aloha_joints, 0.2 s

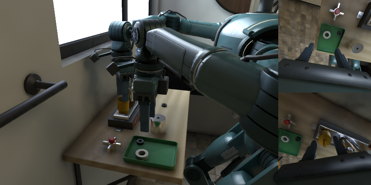R joints 100 -14 -96 61 -77 88 -143, 446 145 112, -1 0 -100, 59 -81 -1, 50. L joints 100 80 -88 131 -81 99 -129, 320 314 129, -1 0 -100, 1 -100 0, 64. Torso joints 344. Base. Camera 229 762 392, 23 -89 -38, -97 -26 1
[1.745, 1.402, -1.534, 2.281, -1.405, 1.720, -2.244, 0.58, 1.745, -0.236, -1.677, 1.056, -1.342, 1.528, -2.489, 0.46, 0.344, 0.000, 0.000, 0.000]

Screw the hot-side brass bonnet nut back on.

[1.745, 1.402, -1.534, 2.280, -1.405, 1.720, -2.244, 0.58, 1.733, -0.236, -1.685, 1.059, -1.350, 1.518, -2.487, 0.46, 0.344, 0.000, 0.000, 0.000]
